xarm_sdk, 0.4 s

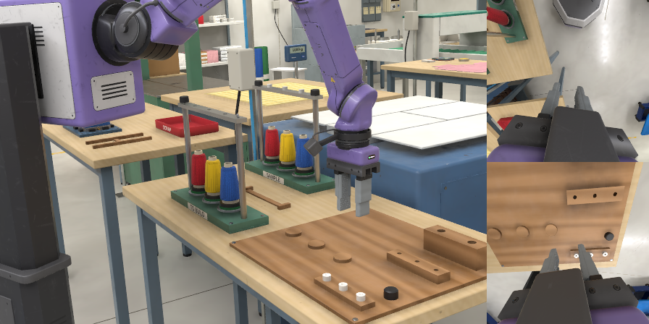R 275 -551 132, 0 1 -100, -31 -95 -1, 40. L 360 330 361, 0 0 -100, -70 72 0, 32. Base. Camera -784 -1088 534, 77 58 -25, 59 -81 -6
right.set_servo_cartesian([275.4, -551.0, 132.5, -179.5, 0.2, -18.3])
right.set_gripper_position(360)
left.set_servo_cartesian([360.5, 329.9, 361.2, -179.9, 0.1, -135.7])
left.set_gripper_position(285)
base.move(0.0, 0.0, 0.0)

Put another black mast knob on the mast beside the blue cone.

right.set_servo_cartesian([211.3, -645.3, 68.7, -180.0, 0.1, -5.3])
left.set_servo_cartesian([360.5, 330.0, 361.0, -180.0, 0.2, -135.8])
base.move(-0.2, 0.0, 0.0)
